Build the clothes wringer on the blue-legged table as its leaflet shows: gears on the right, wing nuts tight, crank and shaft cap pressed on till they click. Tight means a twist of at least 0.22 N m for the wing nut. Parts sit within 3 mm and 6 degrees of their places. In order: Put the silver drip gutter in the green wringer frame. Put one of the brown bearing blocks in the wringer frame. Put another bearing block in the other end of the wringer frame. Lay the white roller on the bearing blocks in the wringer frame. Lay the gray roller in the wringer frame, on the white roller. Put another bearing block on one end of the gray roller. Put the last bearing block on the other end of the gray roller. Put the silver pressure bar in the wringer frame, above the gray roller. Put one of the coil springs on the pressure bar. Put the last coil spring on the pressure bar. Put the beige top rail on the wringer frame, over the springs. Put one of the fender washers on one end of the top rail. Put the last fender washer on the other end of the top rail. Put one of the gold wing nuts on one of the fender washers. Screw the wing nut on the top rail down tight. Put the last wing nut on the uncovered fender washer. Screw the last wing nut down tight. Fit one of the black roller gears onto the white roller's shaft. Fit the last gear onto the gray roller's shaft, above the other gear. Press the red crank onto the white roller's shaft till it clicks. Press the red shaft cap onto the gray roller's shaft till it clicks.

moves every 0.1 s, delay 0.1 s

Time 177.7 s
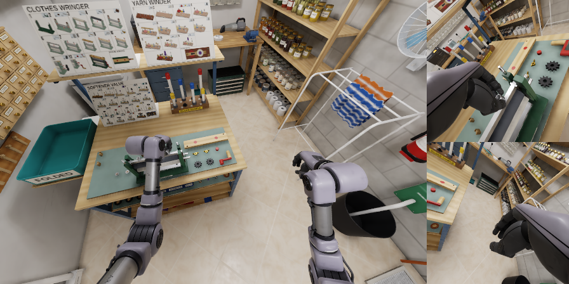C555 R592640314502600505514495599016t515531624i522563625m505562625r489540566l473538559e590647226 L443662348499600500473499404010t515468624i521443625m505443625r488458558l472461552e447641252 E500555

hold
L500501500
hold
hold
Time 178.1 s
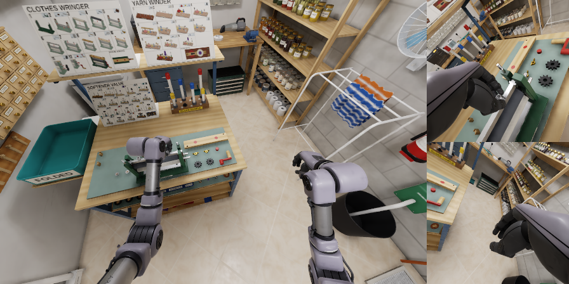C555 R592640314502600505514495599016t515531624i522563625m505562625r489540566l473538559e590647226 L442663348499600500473500404010t515468624i521443625m505443625r488458558l472461552e447641251 E500555

Lt500496499i500501500m500502499
Lt500499500i500499500m500500501
Lt500501500m500499500
Lt500501500i500499500
Lt500501500i500499500m500499499
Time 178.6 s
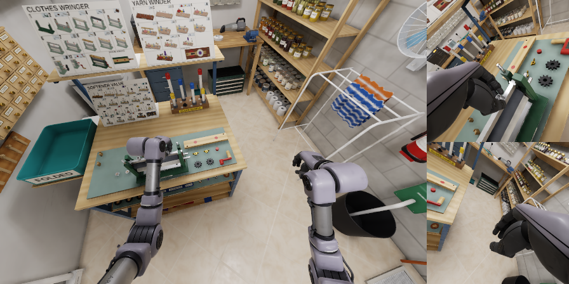C555 R592640314502600505514495599016t515531624i522563625m505562625r489540566l473538559e590647226 L443663348499600500473500404012t515469625i521442625m505442625r488458558l472461552e447641251 E500555

Lt500501500i500498500m500499500
Lt500505500i501495500m500495500
Li501493500m500493500r500501504l500501503
Lt500503500r500502506l500501505
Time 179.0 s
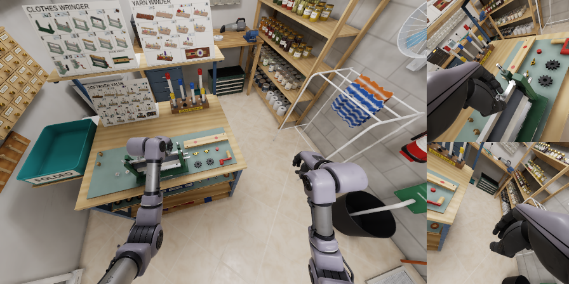C555 R592640314502600505514495599016t515531624i522563625m505562625r489540566l473538559e590647226 L443663348499600500473500404019t515472625i522438625m505438625r488458558l472461552e447641251 E500555

Lt500500499r500502506l500501505
Lr500501504l500501504
Lt500499500i500499500
L500494500
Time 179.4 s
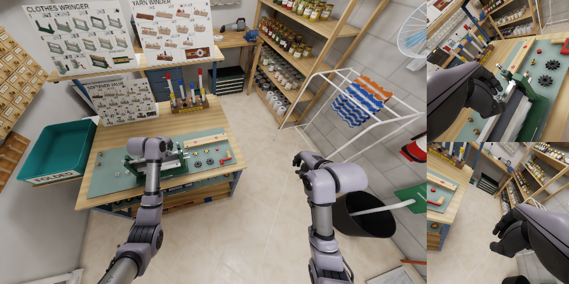C555 R592640314502600505514495599016t515531624i522563625m505562625r489540566l473538559e590647226 L443663348499600500473500404024t515473624i522434625m505434625r489460565l473462559e447641251 E500555

L500482500r500500501
L499471500500498500500
L497467500500495500500
L495472500500491500500t500503500i500496500m500496500
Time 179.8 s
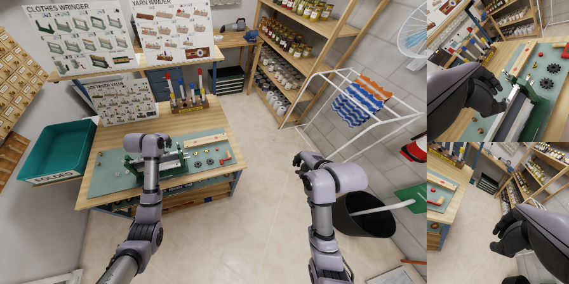C555 R592640314502600505514495599016t515531624i522563625m505562625r489540566l473538559e590647226 L442655348499600500475500403024t515473624i522434625m505434625r489460566l473462559e447640253 E500555

L493482500500486500500t500507500i501493500m500492500
L491489499500483500500t500510500i501490500m500490500
L491492498500483500500t500511500i501490500m500489500
L490492499500483500500t500511500i501490500m500489500
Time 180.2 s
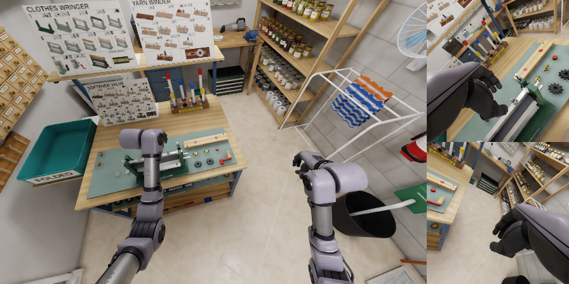C555 R592640314502600505514495599016t515531624i522563625m505562625r489540566l473538559e590647226 L439648348499600500495500400041t515481624i523425625m505425625r489460566l473462559e449638255 E500555

L490493499500483500500t500511500i501490500m500489500
L491493499500484500500t500510500i501490500m500490500
L493494499500486500500t500507500
L495495500500490501500
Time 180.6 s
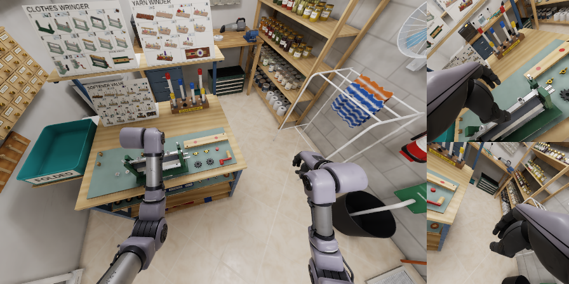C555 R592640314502600505514495599016t515531624i522563625m505562625r489540566l473538559e590647226 L435645348500600500519500402068t515494625i524412625m505411625r489460566l473462559e451638255 E500555

hold
hold
hold
B502501497
B504506487
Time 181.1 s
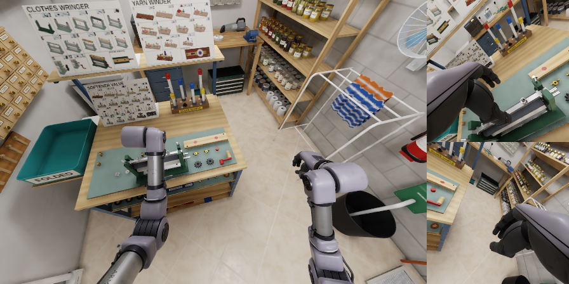C555 R592640314502600505514495599016t515531624i522563625m505562625r489540566l473538559e590647226 L434644348499600500525500403072t515497625i524410625m505410625r489460566l473462559e452637256 E500555

B508513472
B513520457
B517525445
B520529434
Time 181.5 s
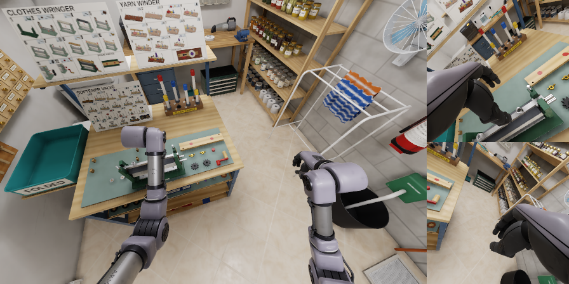C555 R593639316502600505516495599016t515531624i522563625m505562625r489540566l473538559e589646229 L436643352499600500523500403072t515497625i524410625m505410625r489460566l473462559e452636261 E500555

B522531428
B524533424
B523532426
B522531429
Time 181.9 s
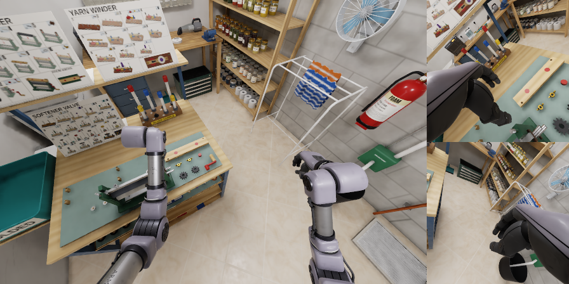C555 R591639314502600505517495598016t515531624i522563625m505562625r489540566l473538559e587646226 L435643352499600500522500402072t515497625i524410625m505410625r489460566l473462559e450636260 E500555

L500501499500500499500 B520529435
B517525443
B514520454
B509513469
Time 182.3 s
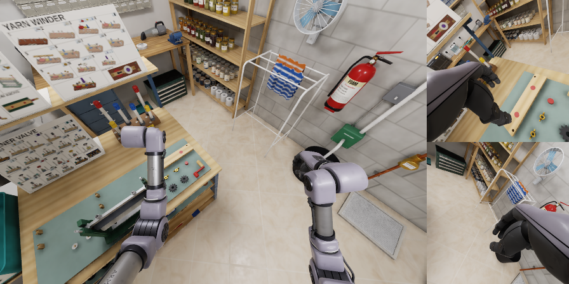C555 R590639314502600505515495599016t515531624i522563625m505562625r489540566l473538559e587645227 L433643350499600500523500403072t515497625i524410625m505410625r489460566l473462559e450636259 E500555

L501500500 B505507484
hold
hold
L498513499500496500500 B500500500
